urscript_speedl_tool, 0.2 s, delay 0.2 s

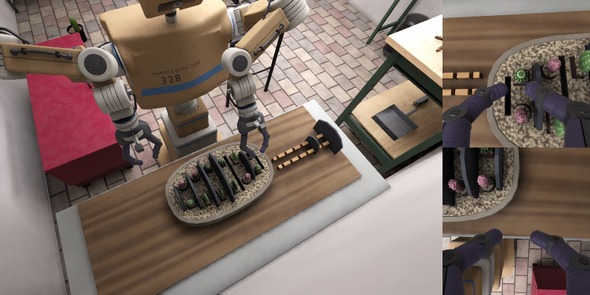R -212 650 298, 11 97 -22, -89 0 -46, 31, tips 0 -24 146, 0 24 147. L 143 700 352, 30 83 -48, -88 4 -48, 18, tips 0 18 146, 0 -17 147. Base. Camera 872, 2 89 46, 100 -3 0

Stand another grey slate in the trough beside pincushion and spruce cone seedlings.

speedl(in_tool([0.002, -0.001, 0.001, 0.00, 0.00, 0.00]), a=5) # right
rq_move(192) # right
set_thumb([0.000, 0.000, 0.000]) # right
set_index([0.000, 0.000, 0.000]) # right
speedl(in_tool([0.002, -0.226, 0.055, -0.04, -0.12, -0.01]), a=5) # left
rq_move(217) # left
set_thumb([0.000, 0.000, 0.000]) # left
set_index([0.000, 0.000, 0.000]) # left
set_base([0.000, 0.000, 0.00])
